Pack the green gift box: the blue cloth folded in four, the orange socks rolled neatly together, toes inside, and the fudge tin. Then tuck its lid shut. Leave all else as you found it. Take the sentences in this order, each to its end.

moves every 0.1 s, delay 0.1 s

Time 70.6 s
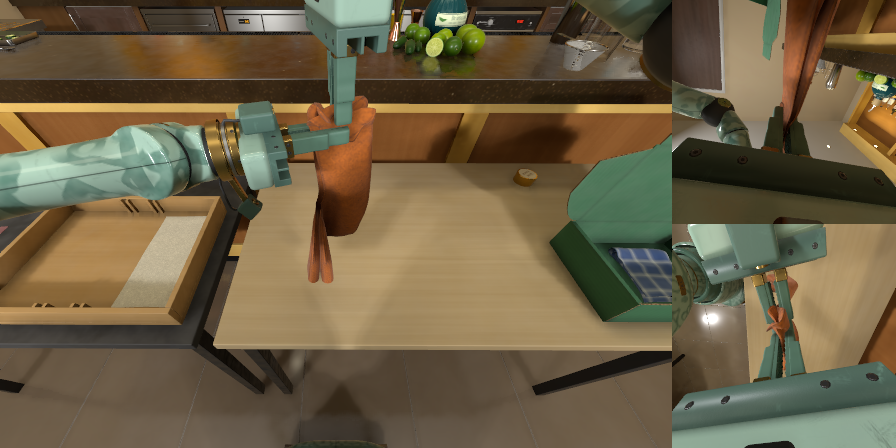C549 R502538325500600500471500596006e565507297 L504542326596500529471498596005e385542282 E500549

hold
hold
hold
hold
hold
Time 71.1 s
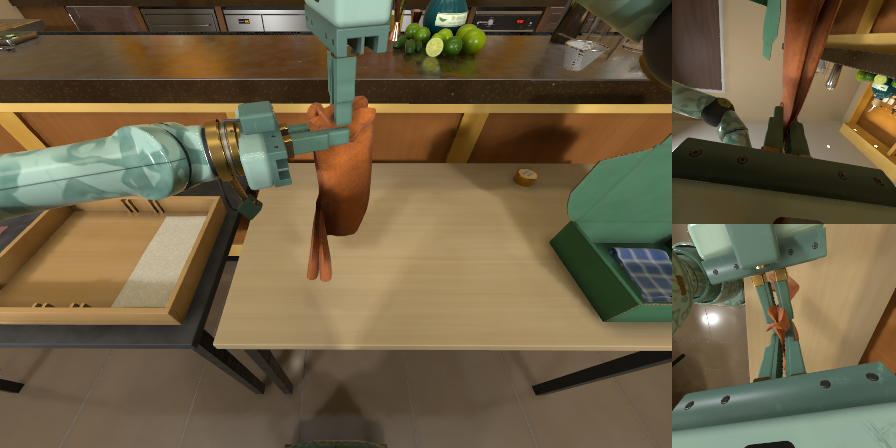C549 R502538325500600500471500596006e565507297 L504542326596500529471498596005e385542282 E500549

hold
hold
hold
hold
hold
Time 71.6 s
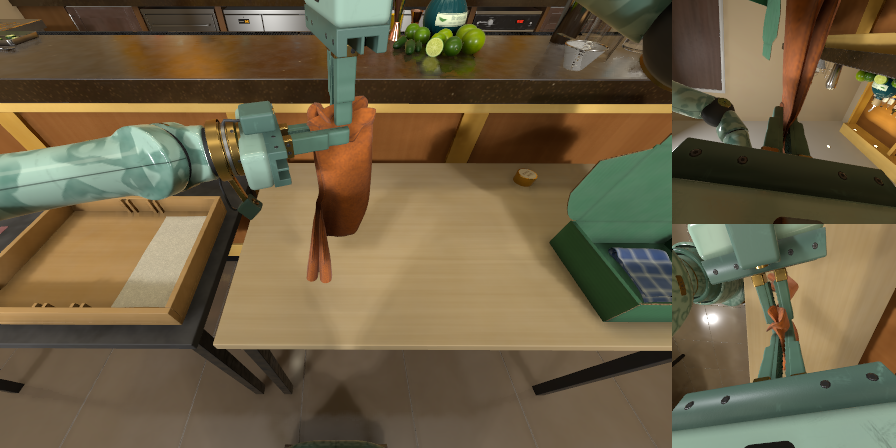C549 R502538325500600500471500596006e565507297 L504542326596500529471498596005e385542282 E500549

hold
hold
hold
hold
hold
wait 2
